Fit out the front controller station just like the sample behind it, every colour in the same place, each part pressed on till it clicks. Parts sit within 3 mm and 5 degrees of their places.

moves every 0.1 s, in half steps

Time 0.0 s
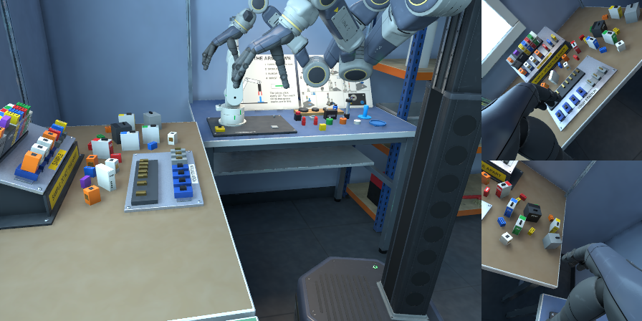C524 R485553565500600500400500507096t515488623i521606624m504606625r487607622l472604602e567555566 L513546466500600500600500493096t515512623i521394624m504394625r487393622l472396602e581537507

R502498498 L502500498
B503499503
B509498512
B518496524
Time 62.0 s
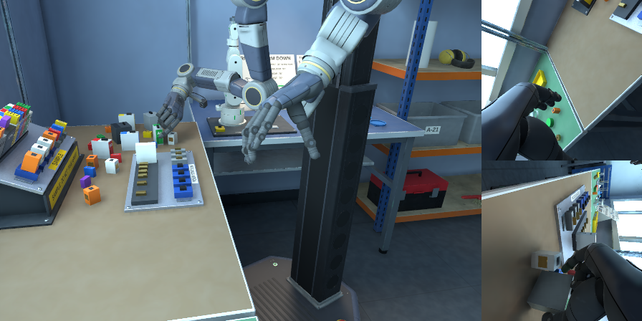C524 R434602534435571474537499407044t515506624i514586626m506544574r490540566l478540559e517567531 L518561393507592462598500519096t515512623i521394624m504394625r487393622l472396602e540556475

R502442502500502500500
R502432500502512498500
R502438498502524494500
R502458496502530492500
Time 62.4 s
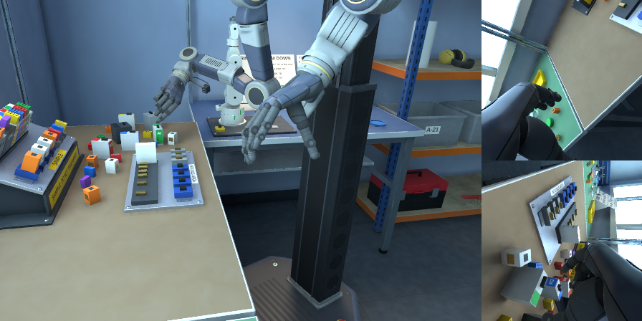C524 R434588534435574483525500403044t515506624i514586626m506544574r490540566l479539560e519567531 L518561393507592462598500519096t515512623i521394624m504394625r487393622l472396602e540556475

R502476496502532492500
R502488496502534494500
R500496496500536494500
R500498496500536492500
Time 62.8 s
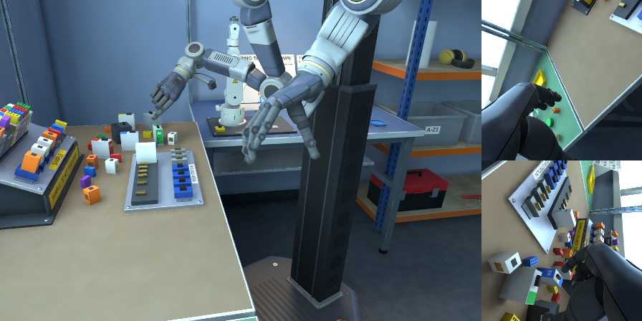C524 R434586534438578501498500400044t515506624i514586626m506544574r490540566l479539560e530563535 L518561393507592462598500519096t515512623i521394624m504394625r487393622l472396602e540556475

R502498498500534492500
R502498498498534492500
R500498498498534492500
R498498498498534492500
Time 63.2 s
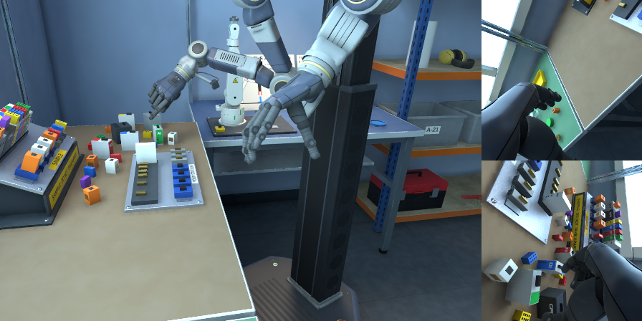C524 R434586534445582516472500404044t515506624i514586626m506544574r490540566l479539560e537560536 L518561393507592462598500519096t515512623i521394624m504394625r487393622l472396602e540556475

R500498498498534494500
R500498498498534494500
R500498498496536492500
R498498498496536492500
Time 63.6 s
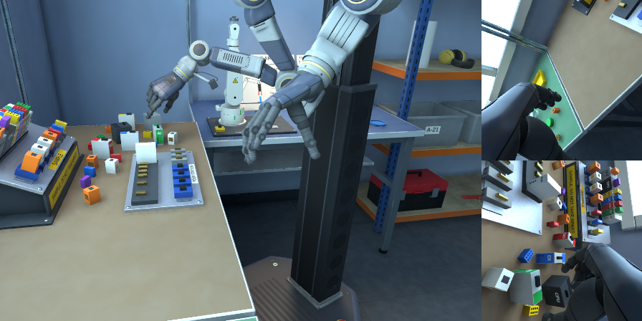C524 R434586534455585526450500413044t515506624i514586626m506544574r490540566l479539560e541559536 L518561393507592462598500519096t515512623i521394624m504394625r487393622l472396602e540556475

R498498498496534494500
R498498498494534494500
R500498498494534494500
R500498500494534494500
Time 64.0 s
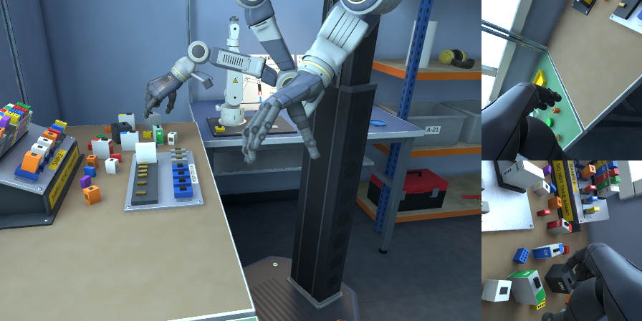C524 R434586534469589534427500432044t515506624i514586626m506544574r490540566l479539560e541559535 L518561392507592462598500519096t515512623i521394624m504394625r487393622l472396602e540556475

R498498500494536494500
R498498500492536496500
R498498500492534496500
R498498500492534496500
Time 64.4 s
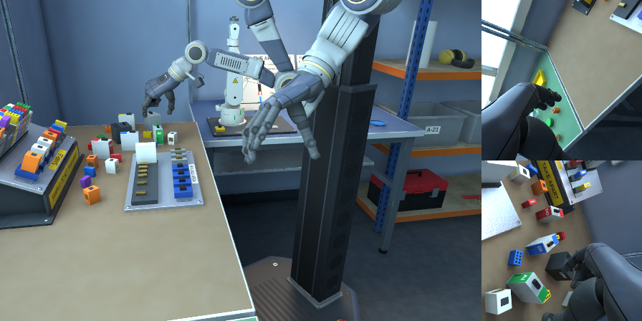C524 R433586534481592535411500454044t515506624i514586626m506544574r490540566l479539560e539560533 L518561392507592462598500519096t515512623i521394624m504394625r487393622l472396602e540556475

R498498500492536496500
R500498500492536498500
R500498502492534498500
R498498502492534498500
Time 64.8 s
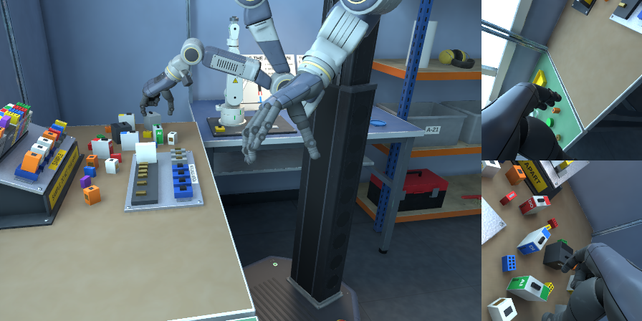C524 R433586534492594533402499479044t515506624i514586626m506544574r490540566l479539560e535562532 L518561392507592462598500519096t515512623i521394624m504394625r487393622l472396602e540556475

R498500502492534498500
R500500502492534498500
R500498502492534500500
R500498502492536500500
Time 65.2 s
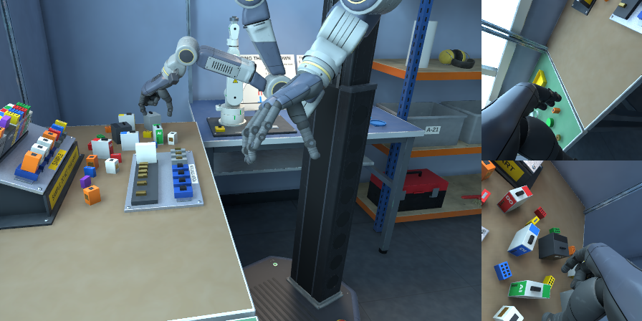C524 R433586534501596528400500506044t515506624i514586626m506544574r490540566l479539560e531564531 L518561392507592462598500519096t515512623i521394624m504394625r487393622l472396602e540556475

R500498500492536500500
R500498502492534502500
R500498502492534502500
R500500502490534502500
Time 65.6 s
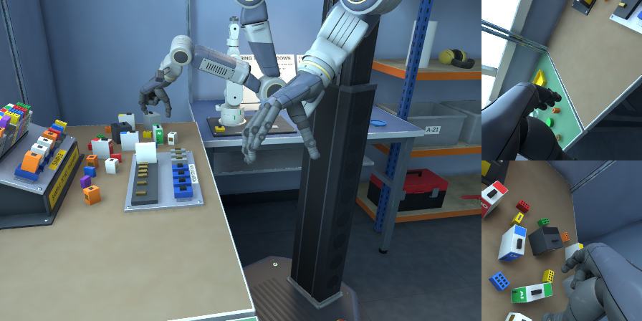C524 R433586534507598520405500533044t515506624i514586626m506544574r490540566l479539560e525565532 L518561392507592462598500519096t515512623i521394624m504394625r487393622l472396602e540556475

R502500502492534502500
R502498502492534504500
R500498502492534504500
R502500502492534504500
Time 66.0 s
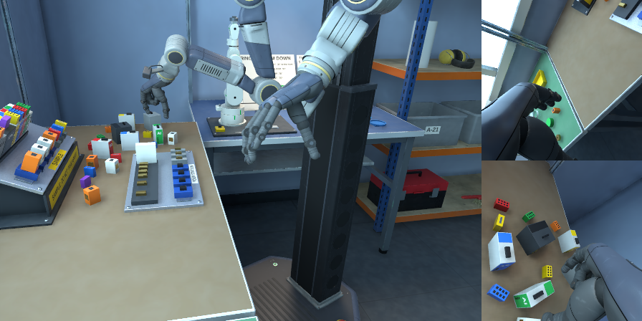C524 R433586534508599512417500556044t515506624i514586626m506544574r490540566l479539560e521566532 L518561392507592462598500519096t515512623i521394624m504394625r487393622l472396602e540556475

R502498502494536504500
R502498502494536506500
R502498502494534506500
R502498502494534506500
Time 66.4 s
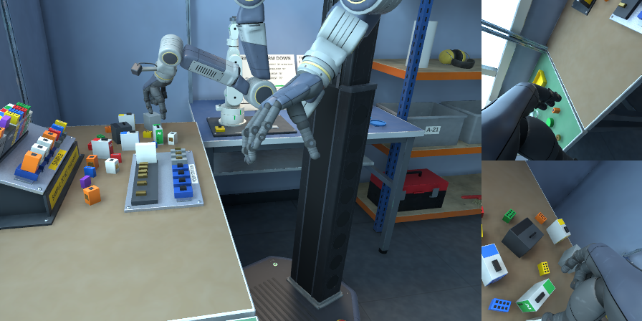C524 R433586534506600505436500577044t515506624i514586626m506544574r490540566l479539560e516567532 L518561392507592462598500519096t515512623i521394624m504394625r487393622l472396602e540556475

R502500502494534506500
R502500502496534506500
R502502502496534506500
R502516500496526506500
